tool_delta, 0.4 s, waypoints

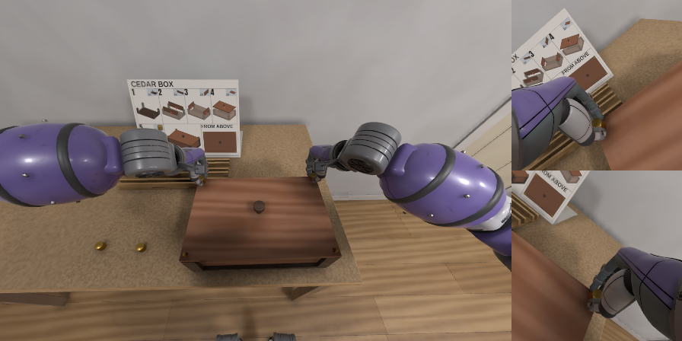R 169 390 322, 0 100 0, -12 0 99, 12, tips 14 32 124, 21 58 125, 4 60 125, -12 55 121. L -158 390 312, 0 100 0, -6 0 -100, 12, tips 15 -32 124, 21 -59 125, 4 -60 125, -13 -55 122. Base. Head 0 49. Camera 522, 0 75 66, 100 0 0

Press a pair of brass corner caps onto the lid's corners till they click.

R500500505500500500488t503527489i499486494m501490496r500500500 L500499507500500500488t503471488i499516494m501511495r500499500 B500500500 E501500
